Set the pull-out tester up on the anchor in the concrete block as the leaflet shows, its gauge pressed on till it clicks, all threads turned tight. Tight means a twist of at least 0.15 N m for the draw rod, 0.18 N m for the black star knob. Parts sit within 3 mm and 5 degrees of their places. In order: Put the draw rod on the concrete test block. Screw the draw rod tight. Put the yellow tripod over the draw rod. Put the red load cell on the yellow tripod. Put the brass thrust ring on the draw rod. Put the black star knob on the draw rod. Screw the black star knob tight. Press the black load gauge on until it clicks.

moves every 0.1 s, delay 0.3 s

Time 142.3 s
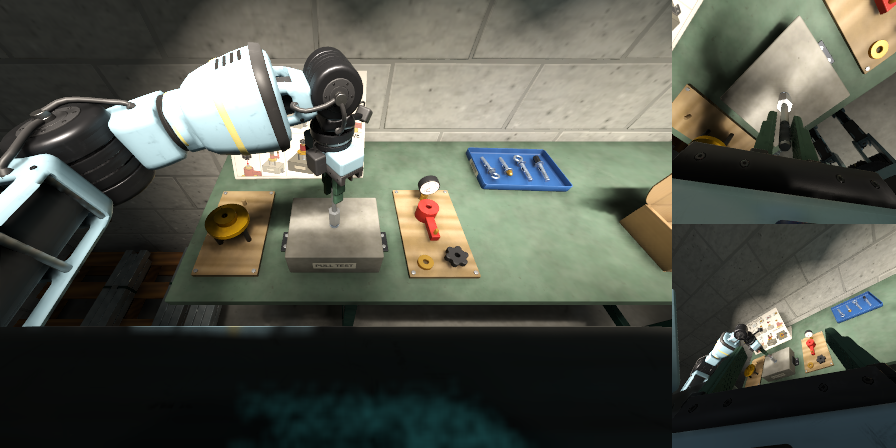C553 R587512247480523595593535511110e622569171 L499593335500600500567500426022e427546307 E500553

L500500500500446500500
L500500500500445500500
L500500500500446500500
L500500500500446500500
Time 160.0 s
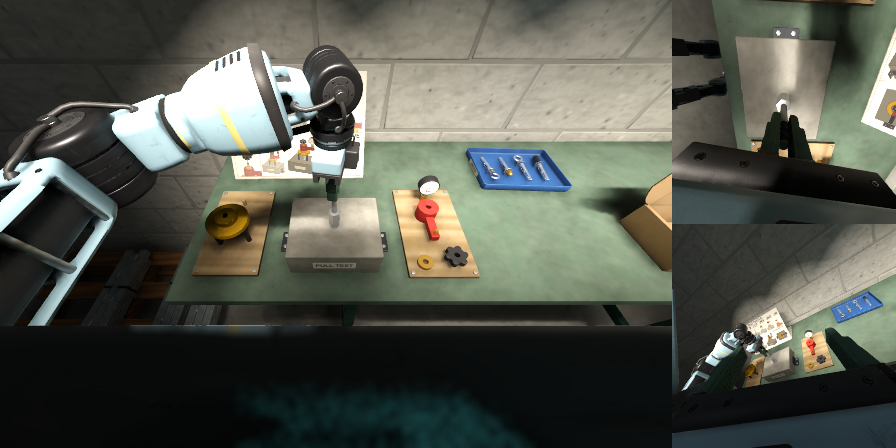C553 R587512248480523595593535511110e622569171 L499592335500600500529500596012e427547307 E500553

L499500497500555500500
L499500497501555500500
L499500497501556500500
L498500497501556500500
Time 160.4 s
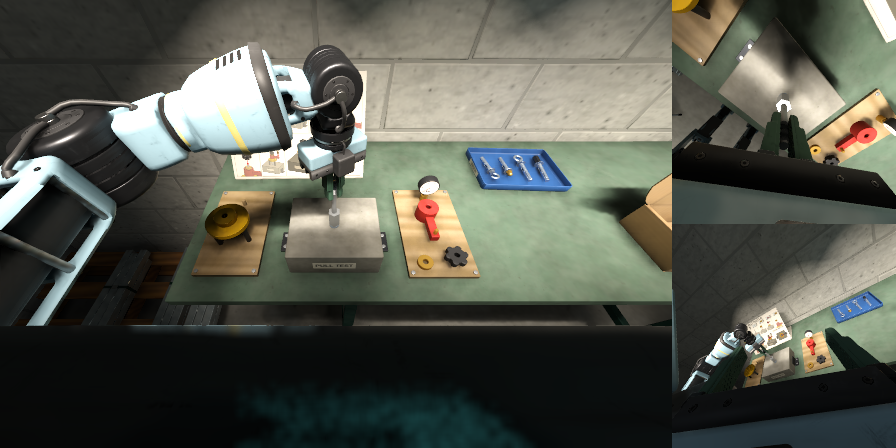C553 R587512248480523595593535511110e622569171 L499592335500600499590500543012e427546307 E500553

L498500497501555500500
L498500497500556500500
L497499497500556500500
L497499498500555500500
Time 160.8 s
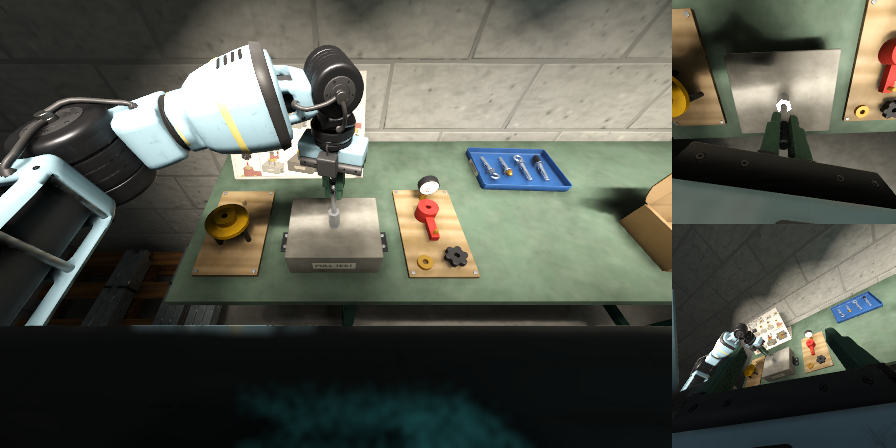C553 R587512248480523595593535511110e622569171 L499593335500600499593500463012e427546307 E500553

L497499498500555500500
L497499498500555500500
L497499498501554500500
L496499499500555501500
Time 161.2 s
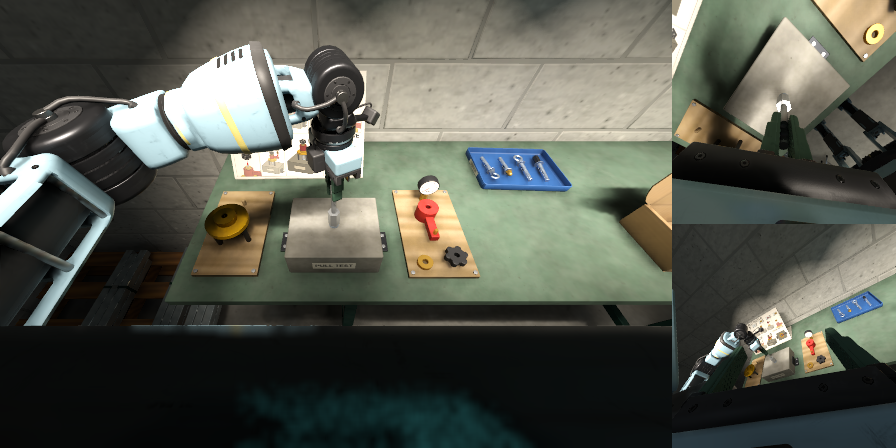C553 R587512248480523595593535511110e622569171 L499593335500600499525499403012e427545307 E500553

L496499499500555501500
L497499500501556501500
L497499500501555500500
L497499500501555500500
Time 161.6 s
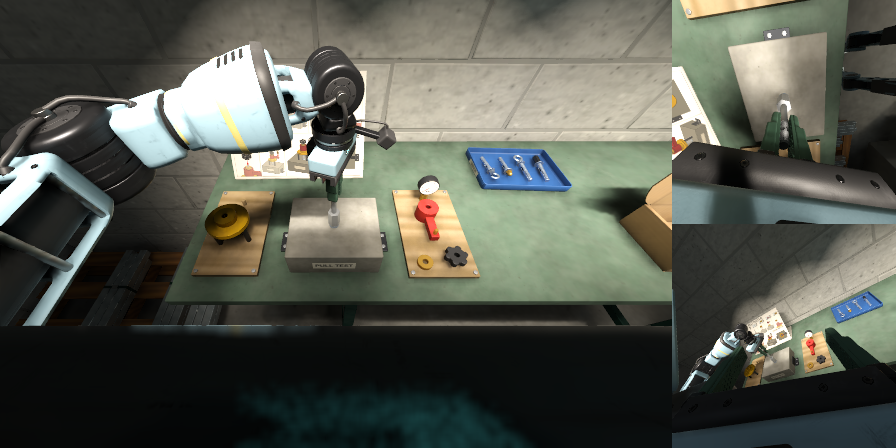C553 R587512248480523595593535511110e622569171 L499593335500600499446499416012e427545307 E500553

L497499500501555500500
L498499501501555500500
L498499501501555500500
L498499501501555500500
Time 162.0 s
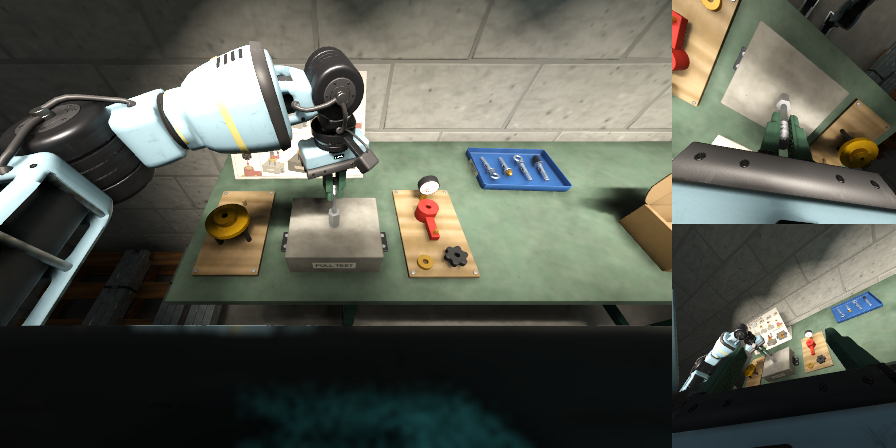C553 R587512248480523595593535511110e622569171 L499593334500600499401500484012e427545307 E500553

L499499501501554500500
L499499500501551500500
L499498500501532500500
hold
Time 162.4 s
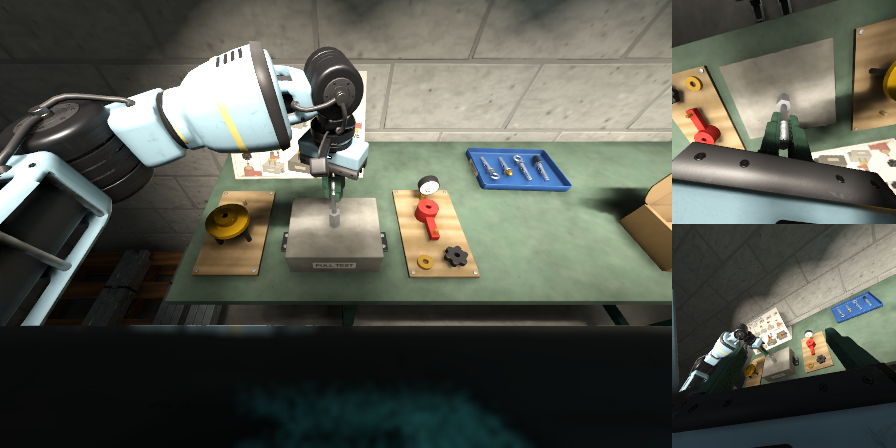C553 R587512248480523595593535511110e622569171 L499593335500600499415500553012e427545307 E500553

hold
hold
L500498500501500500511
hold
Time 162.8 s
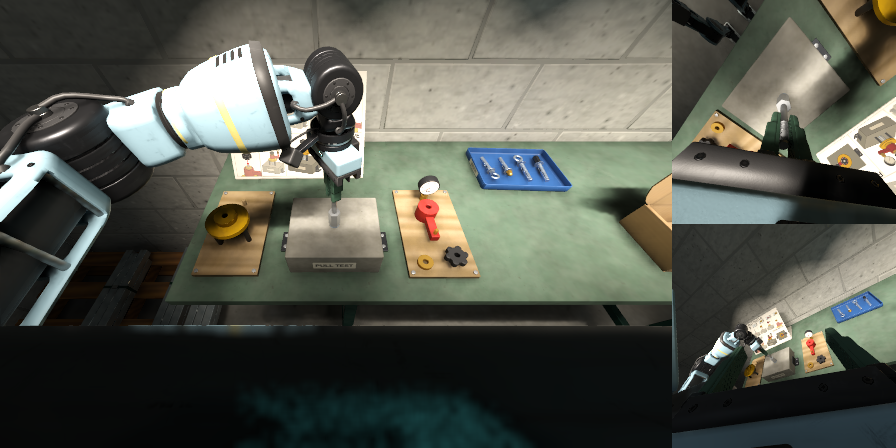C553 R587512248480523595593535511110e622569171 L499593335499600499450500587012e427544307 E500553

hold
hold
L500501500500488500524
L500500500500467500500
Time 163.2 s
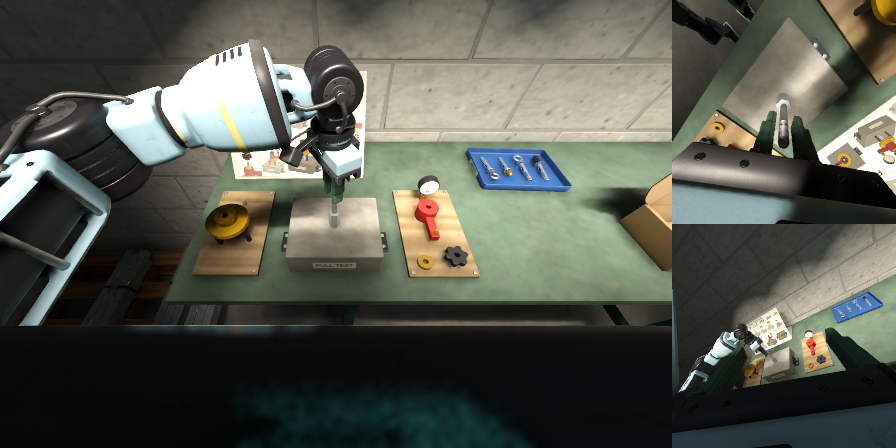C553 R587512248480523595593535511110e622569171 L499592335499600500451500587023e427544307 E500553

L500500500500452499500
L500500500500448499500
L500500500500447500500
L500500500500447500500
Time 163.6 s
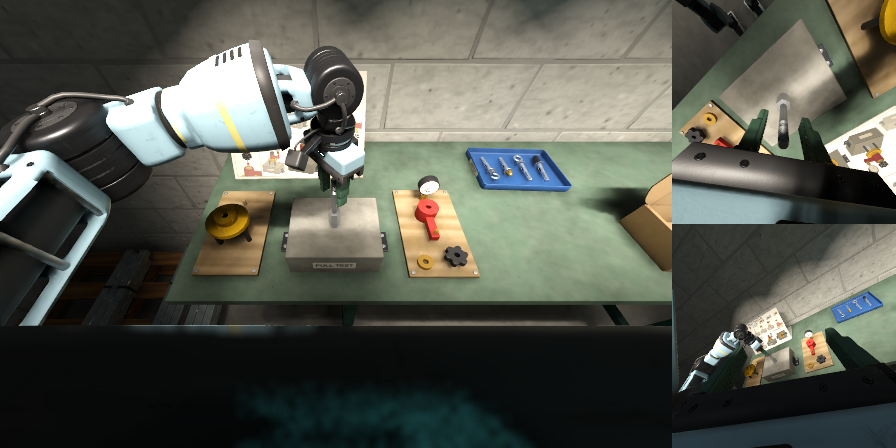C553 R587512248480523595593535511110e622569171 L499592335499600500431500573047e427544307 E500553

L500500500500448499500
L500500500500448499500
L500500500500448500500
L500500500500447500500e500497500
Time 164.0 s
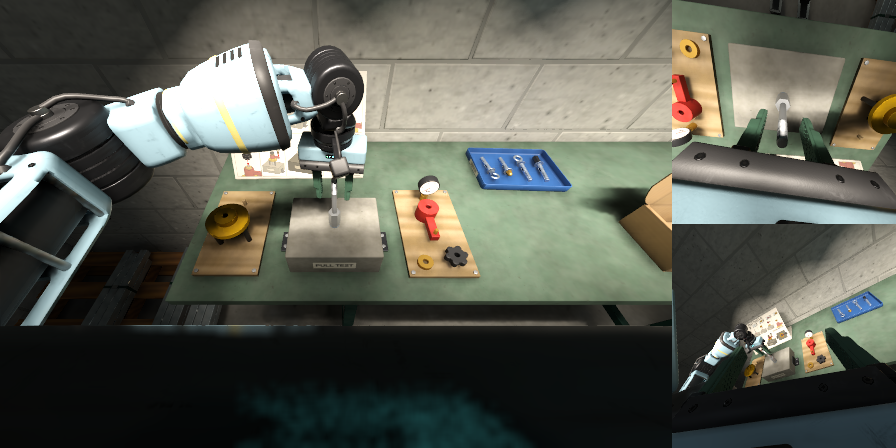C553 R587512248481523595593535511110e622569171 L499592335499600500400499502047e427545307 E500553

L500500500500447500500
L500500500500448499500
L500500500500448499500
L500500500500448500500
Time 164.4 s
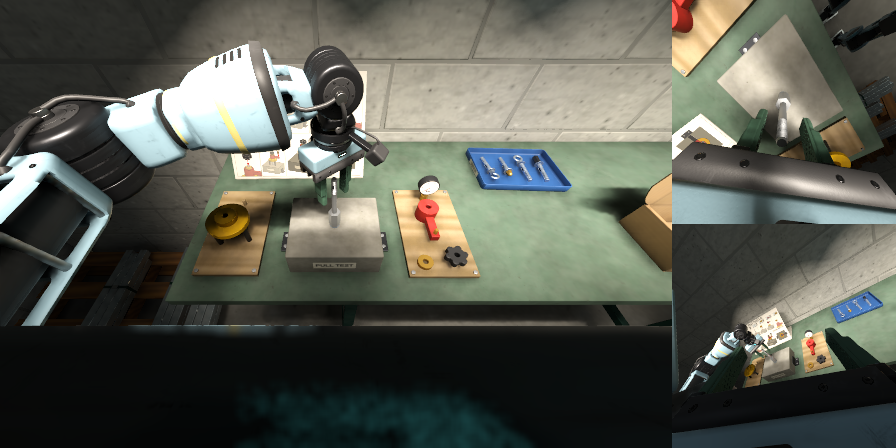C553 R587512248481523595593535511110e622569171 L499592335499600500429500429047e427545307 E500553

L500500500501456499500
L501501500503470498500
L500501501506474497500
L500502501509467496500
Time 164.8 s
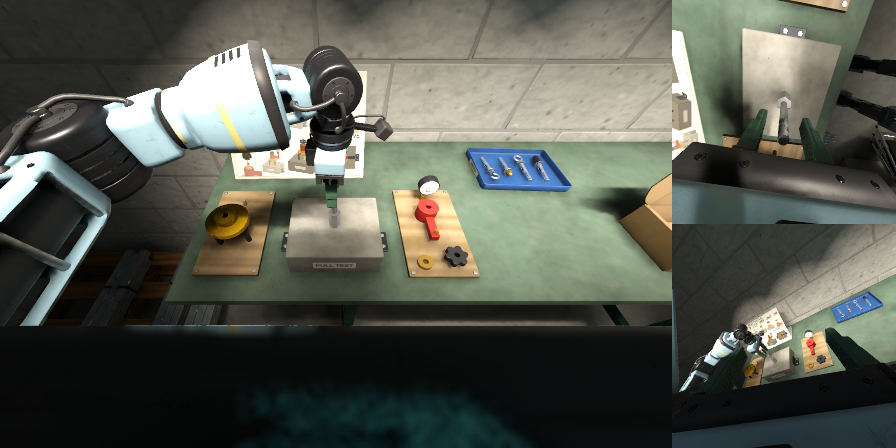C553 R587512248481523595593535511110e622569171 L499592335500600500501500400047e427545307 E500553

L500502501512461494500
L500503501513459494500
L500503501513458494500
L500502501512458494500
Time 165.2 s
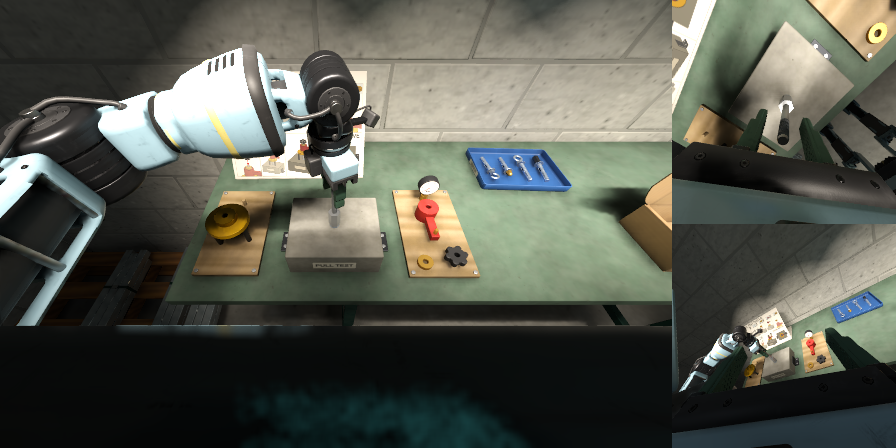C553 R587512248480523595593535511110e622569171 L499593335502600509548507412047e424545307 E500553

L500502501512458494500
L500502501513457494500
L500503501513458494500e517501502
L500503501512459494500e519486502
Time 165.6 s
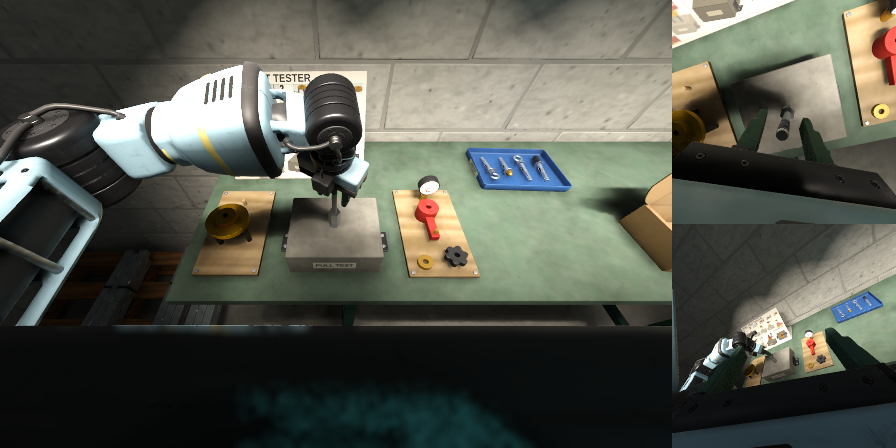C553 R587512248480523595593535511110e622569171 L499594336498596529591514460047e423547307 E500553

L499506501510465495500e518482502
L499512500508476496500e513496501
L499519500504486498500e508509500
L499523500
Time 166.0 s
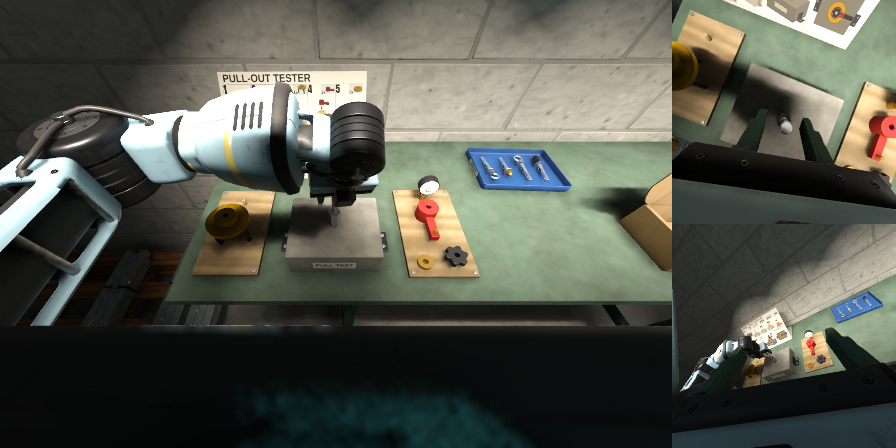C553 R587512248481523595593535511110e622569171 L499595336483589542597507525047e431545308 E500553

L500526500500499500500
L500525500
L500519500
L500510500
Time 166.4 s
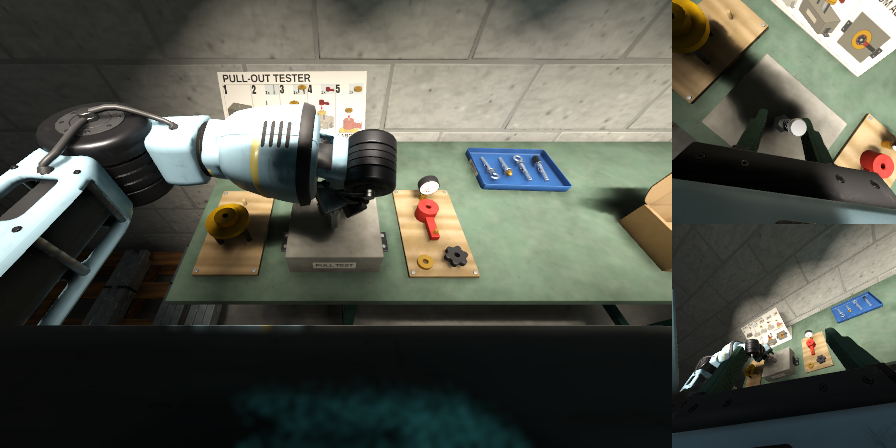C553 R587512248481523595593535511110e622569171 L498603336476587543588501548047e435547308 E500553

L500504500500500500460
L500501500500500500460
L500500500500500500461
hold
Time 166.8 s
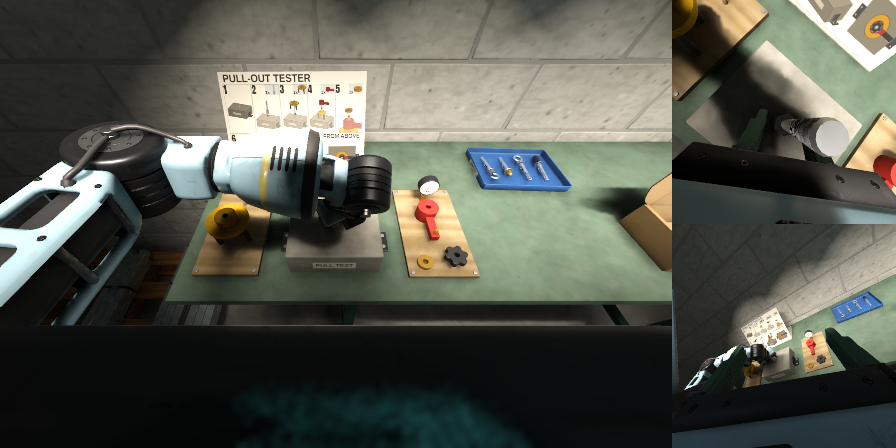C553 R587512248481523595593535511110e622569171 L498611336476587543588501548047e435551308 E500553

hold
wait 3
L499500500500504500500
L500500500500508500500
L500500500500514500500
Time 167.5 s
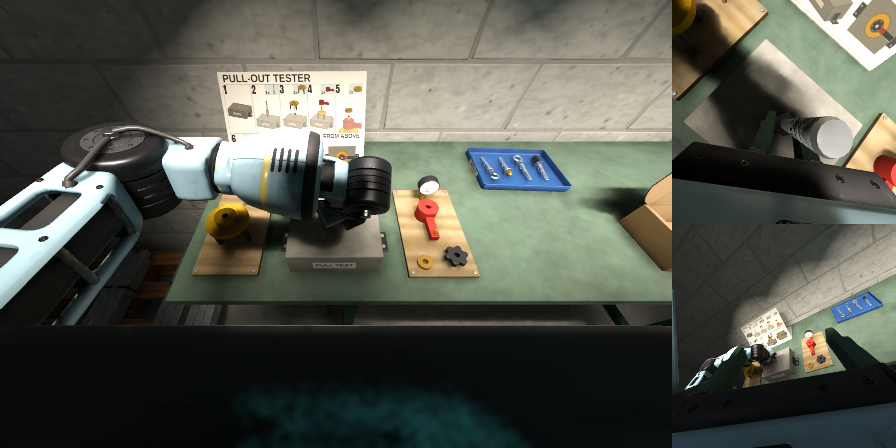C553 R587512248480523595593535511110e622569171 L498612336476587543588500548024e435552308 E500553

L500500500500521500500
L500499500500526500500
L501499500500530501500
L501499500500531501500e474491497
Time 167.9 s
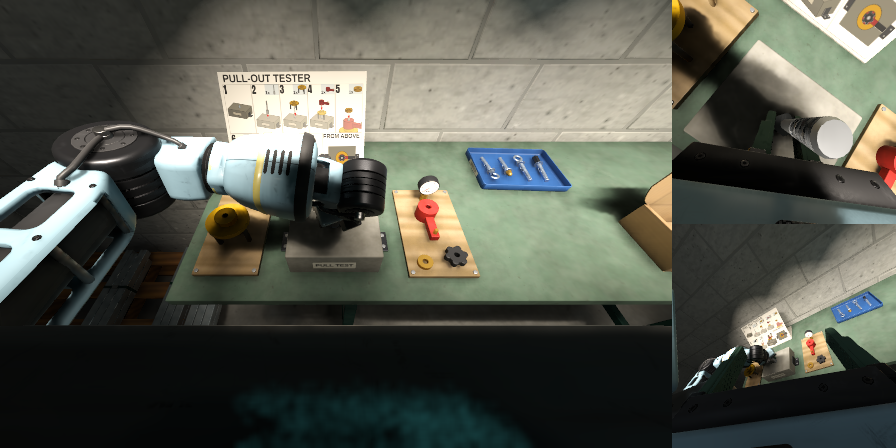C553 R587512248480523595593535511110e622569171 L498612336481587546593500537024e432551308 E500553

L501499499500531501500
L501499499500531501500
L500499499500531501500
L500499499501532501500e477492493
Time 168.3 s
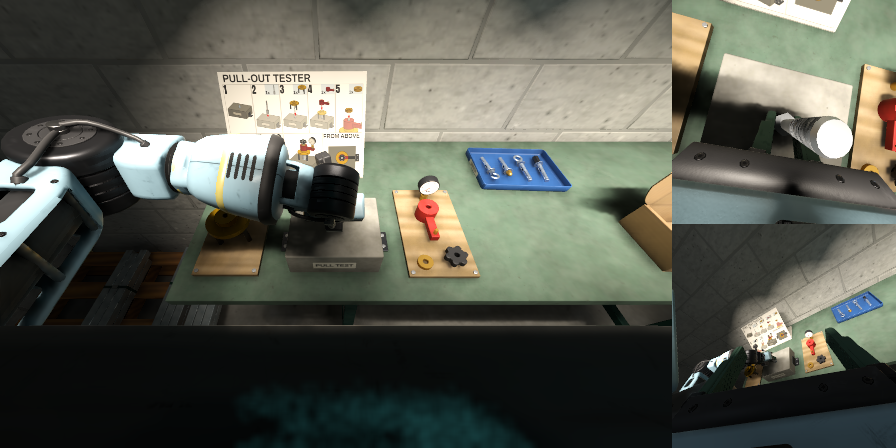C553 R587512248480523595593535511110e622569171 L499612336503587549600500494024e422548306 E500553

L500499499501531501500
L500499499501531501500
L500499499501531501500
L500499499501530501500
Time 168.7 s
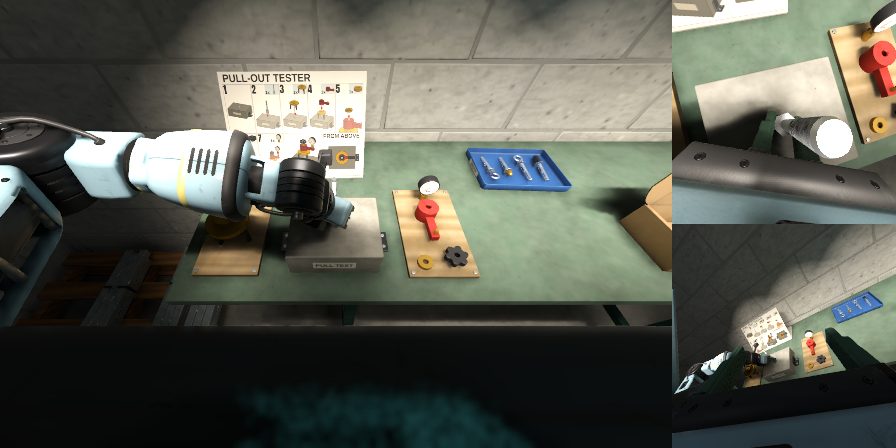C553 R587512247480523595593535511110e622569171 L500612336526587542586500448024e411546304 E500553

L499499499501528501500
L499499499501524501500e497496499
L499499499501520501500
L499499499501516501500
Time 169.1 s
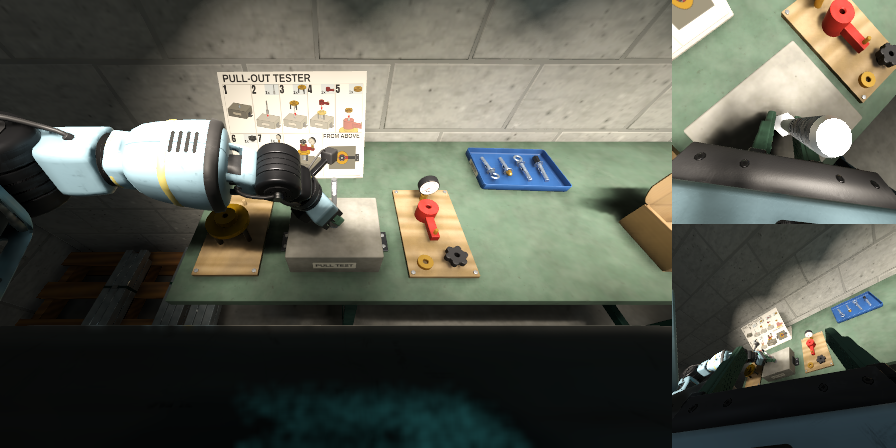C553 R587512248480523595593535511110e622569171 L500612335544587524549499413024e404544301 E500553

L498499499501513501500
L498499499501511501500
L498499500501510501500
L498499500501507501500
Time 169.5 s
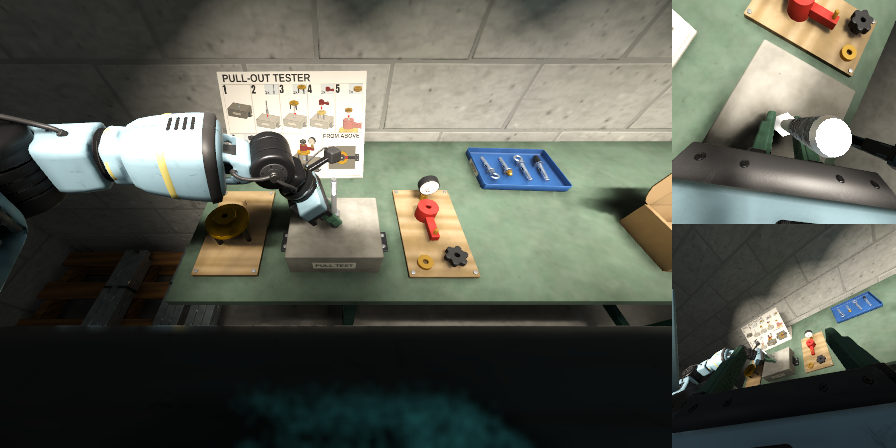C553 R587512247480523595593535511110e622569171 L500612335549587512525499403024e404545301 E500553

L498499500501504501500
hold
hold
L498499500501503501522
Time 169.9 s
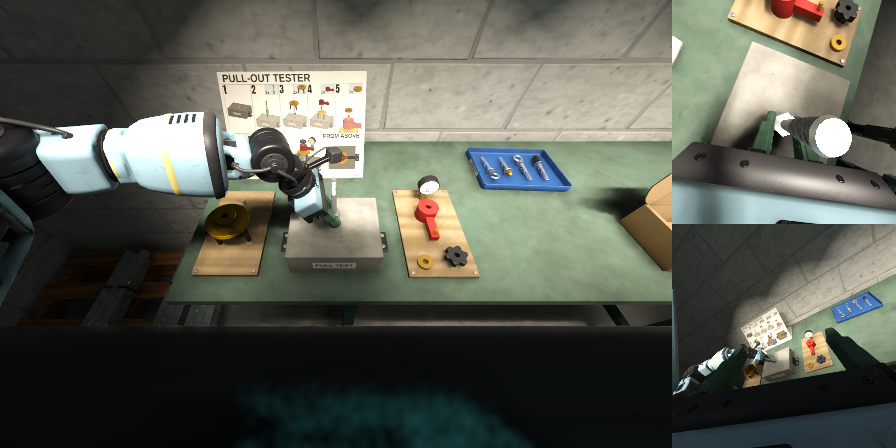C553 R587512247480523595593535511110e622569171 L500612335550587506513499401024e404546301 E500553

hold
hold
hold
hold
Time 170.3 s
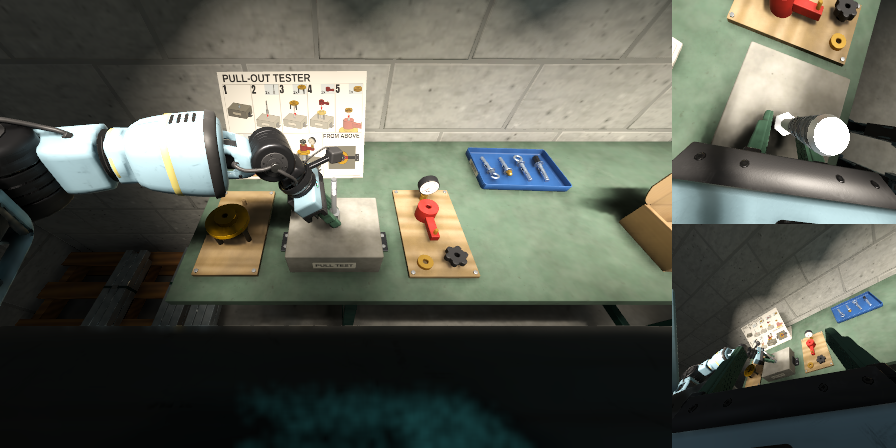C553 R587512247480523595593535511110e622569171 L500611335549587506512500401039e404546301 E500553

hold
hold
hold
hold
L500501500
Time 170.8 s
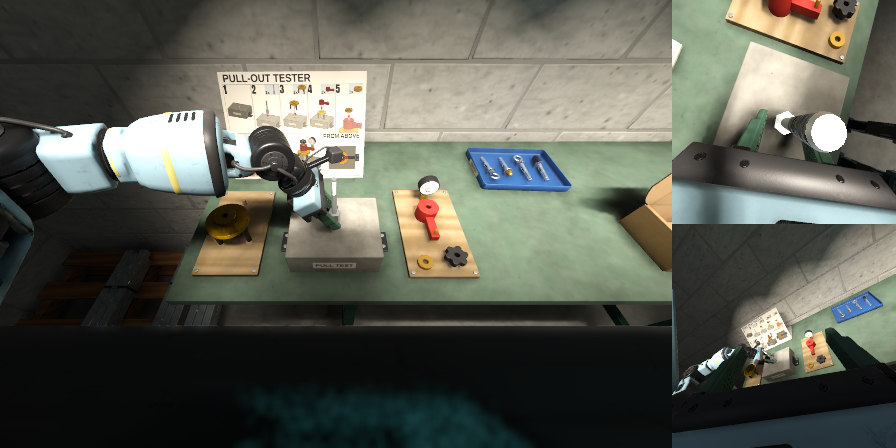C553 R587512247480523595593535511110e622569171 L500611335549587505510500401046e404546301 E500553

L500502500
hold
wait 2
L498495500
L495489499
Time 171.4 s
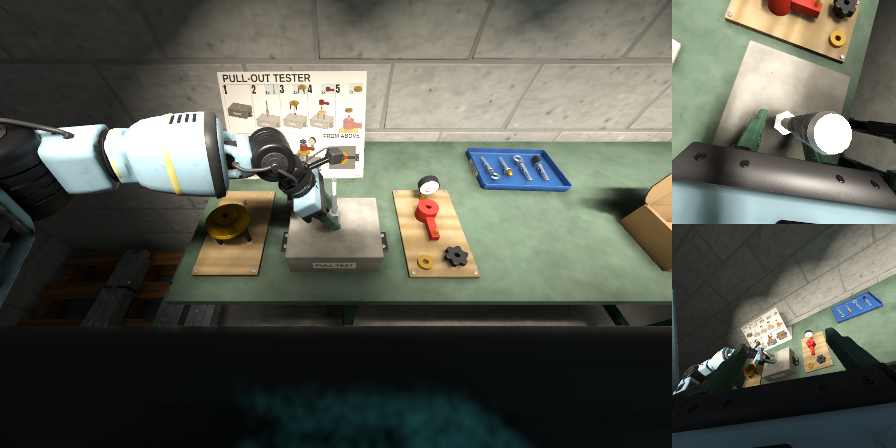C553 R587512247480523595593535511110e622569171 L500612335549587505510500401046e404546301 E500553

L489479499
L485470498
L481462498e481479490
L479460497500500500534e480479488
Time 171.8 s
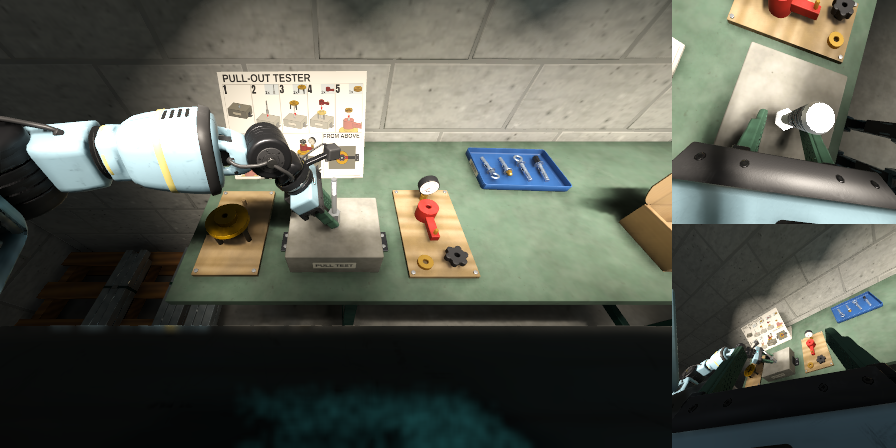C553 R587512247480523595593535511110e622569171 L498609334549587505510500401046e403545301 E500553

L481464497e483483488
L481472499500497500500
L471483502499487502500
L460492505498478503500
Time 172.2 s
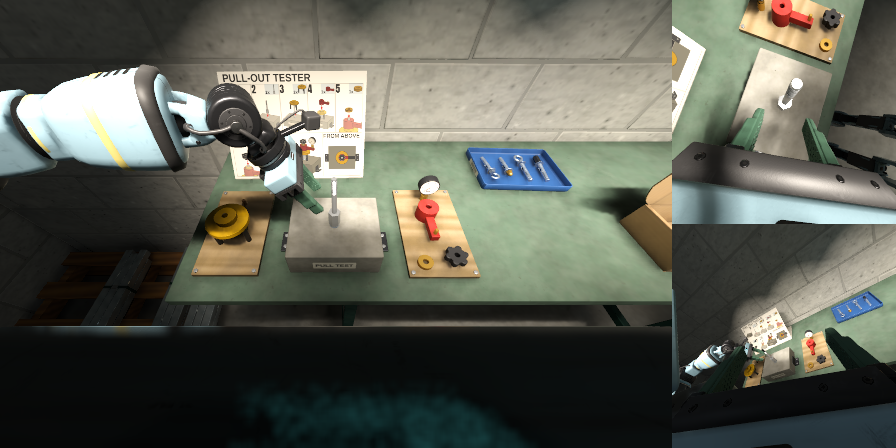C553 R587512247480523595593535511110e622569171 L490592334549587506511501401062e395537296 E500553

L458500505498475503500
L460508505498475503500
L457513506497472503500e480497481
L452518507496469503500e481499481
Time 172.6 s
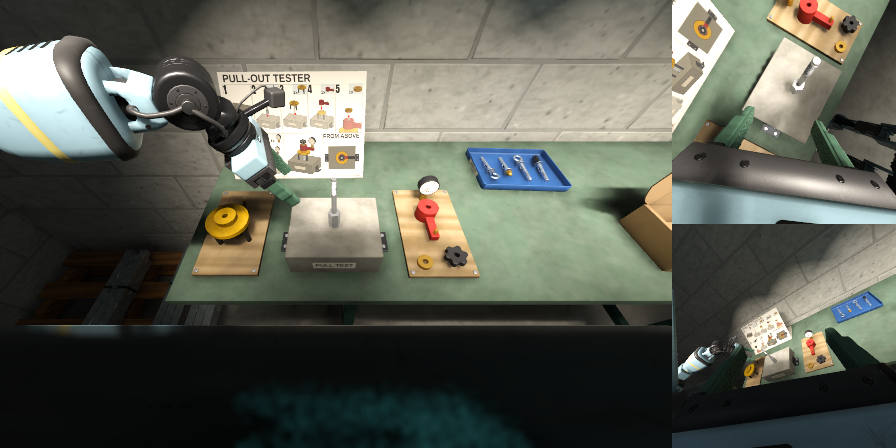C553 R587512248480523595593535511110e622569171 L474586335543589517537500407080e383532287 E500553

L447520507496466504500e483501482
L444521507495464504500
L452517506496469503500
L461517505497475503500
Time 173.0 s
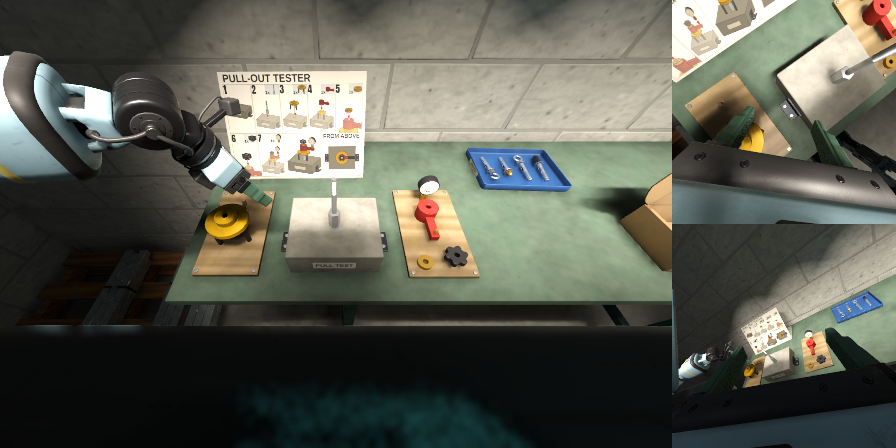C553 R587512247480523595593535511110e622569171 L455592337529591528571498430080e377531280 E500553

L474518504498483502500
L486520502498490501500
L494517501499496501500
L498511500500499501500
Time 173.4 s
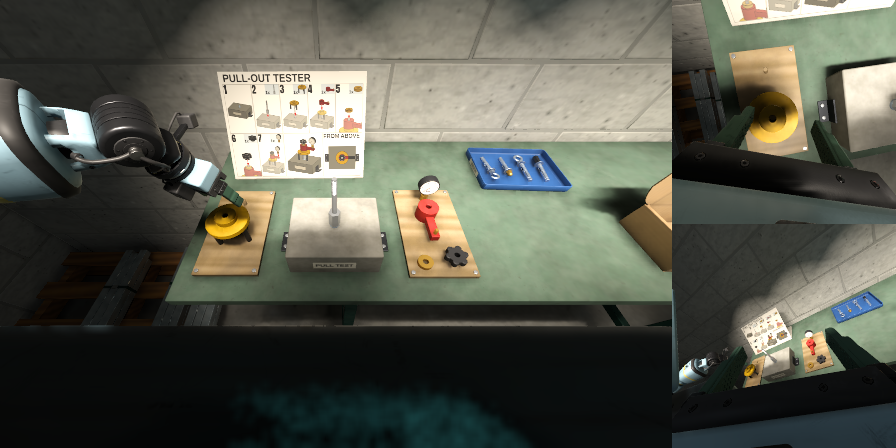C553 R587512247480523595593535511110e622569171 L436600340512594532594499466080e371534274 E500553

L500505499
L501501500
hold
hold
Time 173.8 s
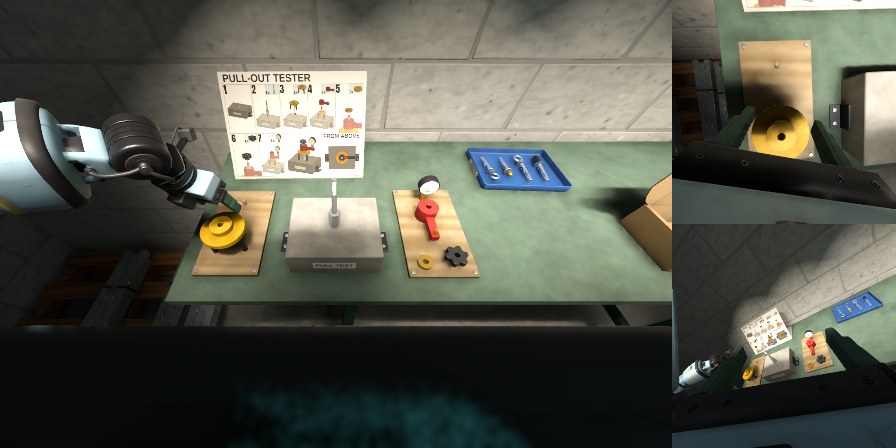C553 R587512247480523595593535511110e622569171 L433607340509595531596500472080e371536274 E500553

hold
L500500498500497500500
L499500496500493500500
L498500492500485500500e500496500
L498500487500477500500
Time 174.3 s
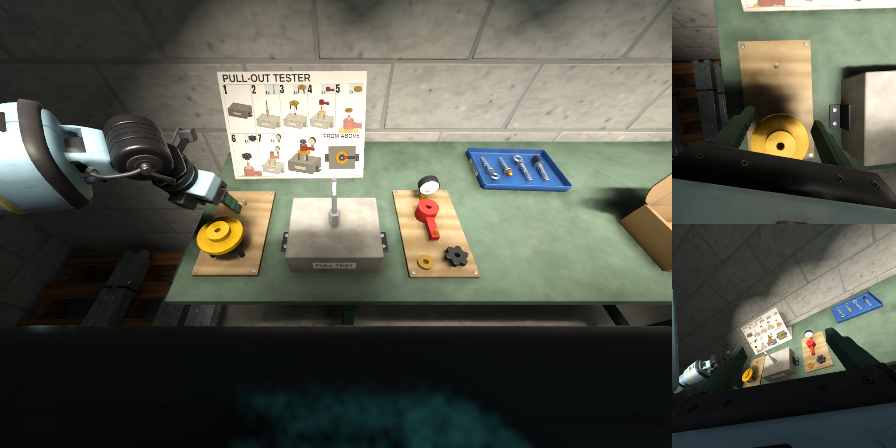C553 R587512247480523595593535511110e622569171 L434607340509595531596500473080e371537274 E500553

L498500485500473500500
L498500485499472500500
L498500485499473500500
L498500487500475499500
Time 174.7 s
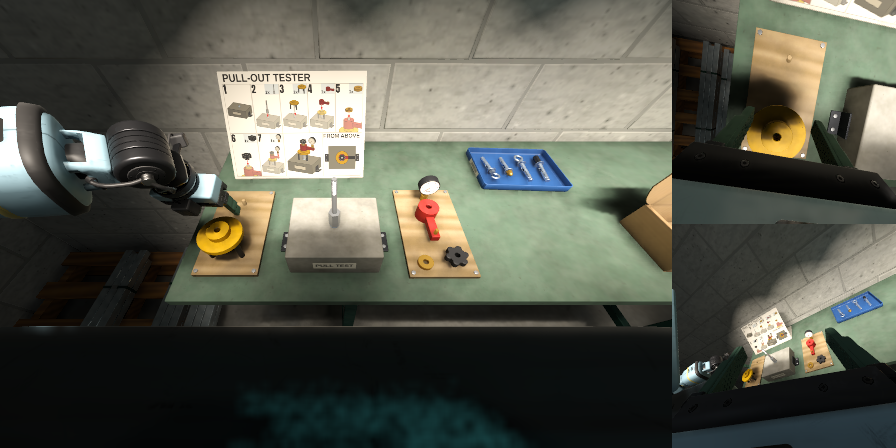C553 R587512247481523595593535511110e622569171 L433606335500594533600500499080e371535274 E500553

L498501491500483500500e504497504
L499501495499492500500
hold
L500501500500499500500
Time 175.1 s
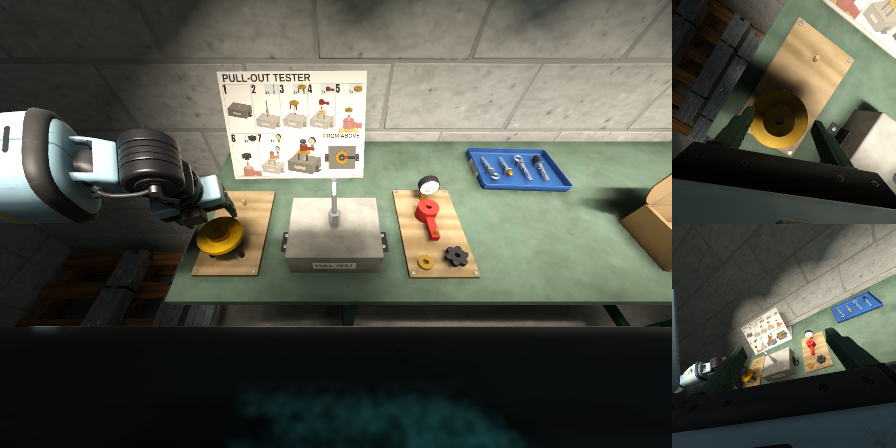C553 R587512247480523595593535511110e622569171 L432606329488595530593500537080e372536276 E500553

hold
hold
hold
L500508500500500500488
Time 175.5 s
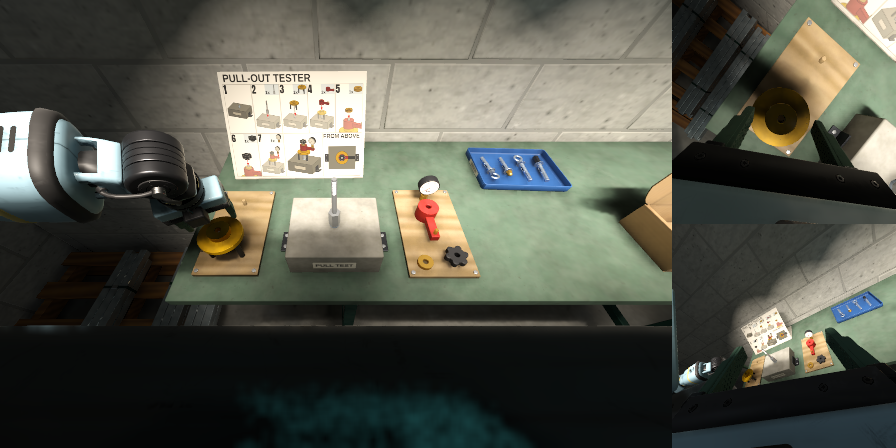C553 R587512247480523595593535511110e622569171 L432607329486595529591500542080e373535277 E500553

L499516499
L499520499
L499518500
L500511500
L500504500
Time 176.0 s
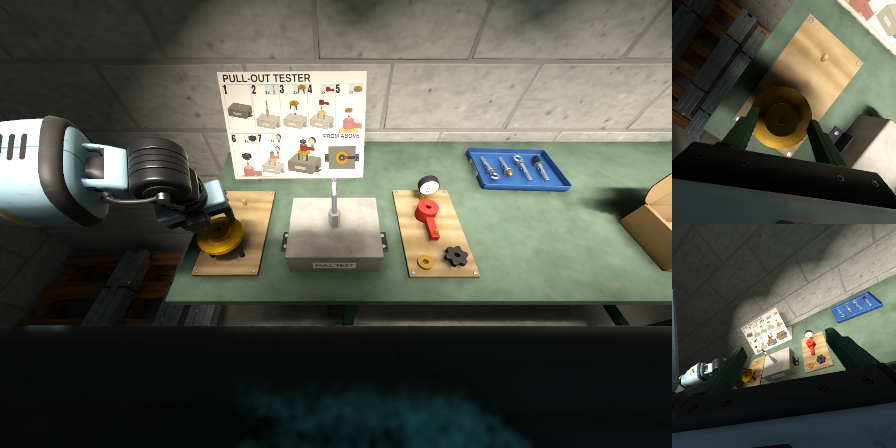C553 R587512247480523595593535511110e622569171 L431610329486595529591500542068e373537278 E500553

hold
hold
L500500500500500501460
L500500500500500501460
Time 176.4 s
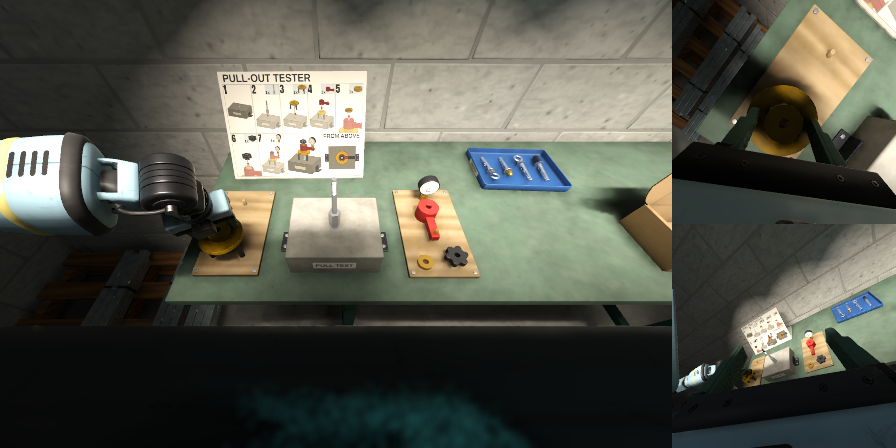C553 R587512247481523595593535511110e622569171 L431615329486595529591500541068e374540278 E500553

L500500500500500500460
L500500500500500500460
L500500500500500500490
L500500500500500500490
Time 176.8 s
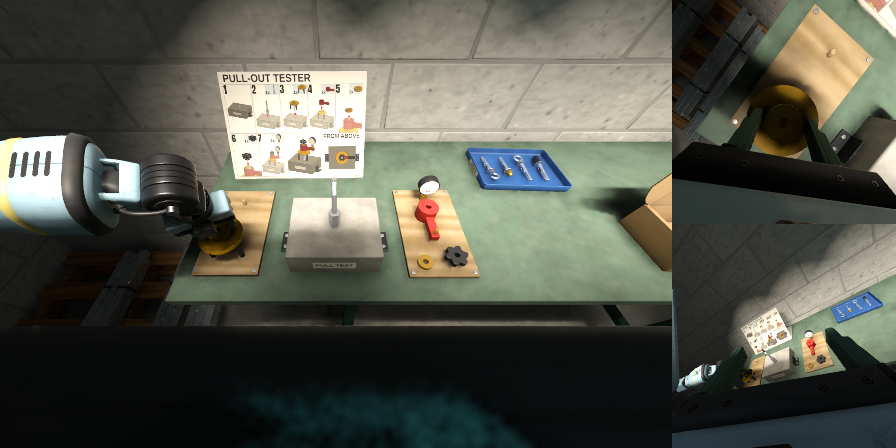C553 R587512247481523595593535511110e622569171 L431615329486595529591501541053e374539279 E500553

L500500500500500500490
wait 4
L500490500
L501480500
L504467501501501500500e499483497
L509460500500503500500e502480499
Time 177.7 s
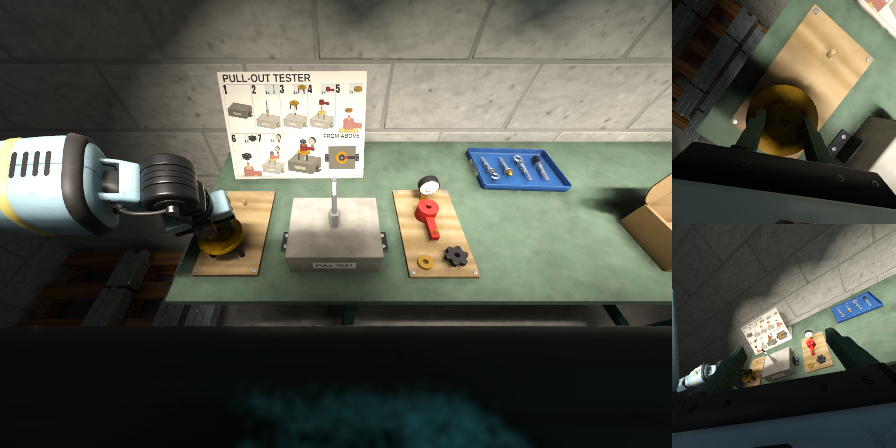C553 R587512247480523595593535511110e622569171 L431615329486595529591501541048e374539279 E500553

L519461501500505500500e509482506
L529465503500507500500e514482512
L538465504500509500500e520481517
L544459505501511499500e525478518
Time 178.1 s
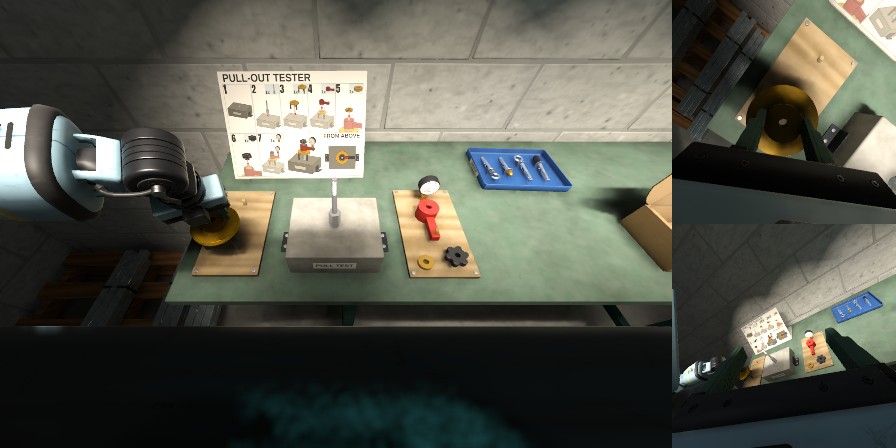C553 R587512247481523595593535511110e622569171 L433603329486595529592501540048e374534277 E500553

L546457504501512500500e529476518
L545458504500512500500e532476517
L546458504500512500500e532477515
L545459504500512500500e532479513
